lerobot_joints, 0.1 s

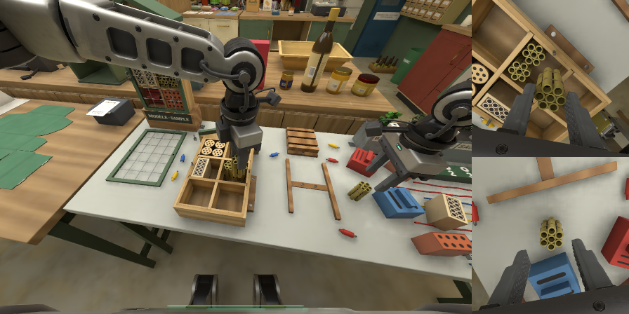R joints 120 83 -124 120 -89 84 -44, 345 -363 105, 0 0 -100, 98 -18 0, 50. L joints 111 13 -106 103 -72 75 15, 373 -7 149, 0 0 -100, -94 -35 0, 35. Torso joints 393. Base. Head 0 49. Camera 118 0 443, 66 0 -75, 0 -100 0
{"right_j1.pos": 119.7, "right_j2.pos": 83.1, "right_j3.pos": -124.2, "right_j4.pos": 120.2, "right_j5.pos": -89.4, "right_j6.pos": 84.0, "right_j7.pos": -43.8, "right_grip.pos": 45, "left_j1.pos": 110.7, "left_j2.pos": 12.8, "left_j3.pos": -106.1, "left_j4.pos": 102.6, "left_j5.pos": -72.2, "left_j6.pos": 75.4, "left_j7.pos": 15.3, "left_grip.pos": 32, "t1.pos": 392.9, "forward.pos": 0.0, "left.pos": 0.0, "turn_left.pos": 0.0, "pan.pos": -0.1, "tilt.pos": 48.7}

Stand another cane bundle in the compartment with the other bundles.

{"right_j1.pos": 119.6, "right_j2.pos": 82.8, "right_j3.pos": -124.2, "right_j4.pos": 120.1, "right_j5.pos": -89.5, "right_j6.pos": 84.0, "right_j7.pos": -43.7, "right_grip.pos": 45, "left_j1.pos": 109.8, "left_j2.pos": 12.4, "left_j3.pos": -106.8, "left_j4.pos": 102.7, "left_j5.pos": -73.4, "left_j6.pos": 74.5, "left_j7.pos": 15.7, "left_grip.pos": 27, "t1.pos": 392.9, "forward.pos": 0.1, "left.pos": 0.0, "turn_left.pos": 0.0, "pan.pos": -0.1, "tilt.pos": 48.6}
